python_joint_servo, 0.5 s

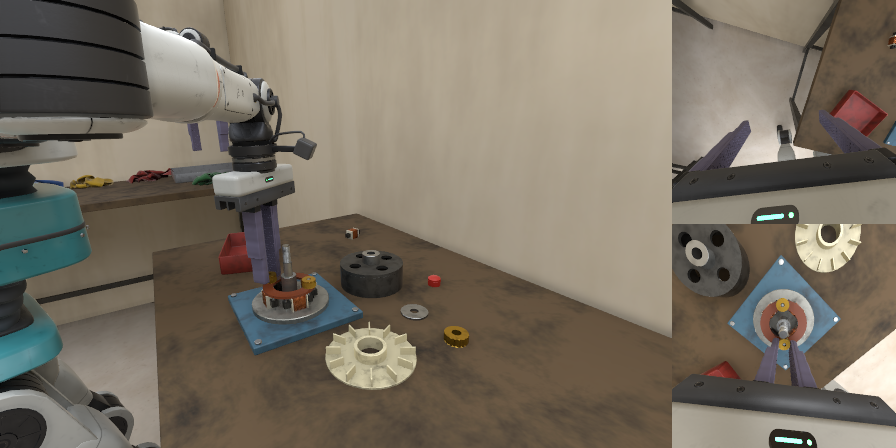R joints 86 97 -89 134 89 -88 116, 285 -387 64, 0 0 -100, -98 -19 0, 19. L joints 125 16 -113 76 125 -88 52, 500 80 240, 0 0 -100, 0 -100 0, 128. Torso joints 348. Base. Camera -35 -801 292, 74 61 -29, 63 -78 -5
right.servo_j([1.504, 1.693, -1.547, 2.335, 1.548, -1.532, 2.018])
right.gripper.move(0.019)
left.servo_j([2.176, 0.276, -1.971, 1.323, 2.184, -1.532, 0.915])
left.gripper.move(0.128)
torso.move(0.348)
base.move(0.000, 0.000, 0.000)

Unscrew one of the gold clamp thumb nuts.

right.servo_j([1.443, 1.706, -1.490, 2.337, 1.554, -1.525, 1.020])
right.gripper.move(0.029)
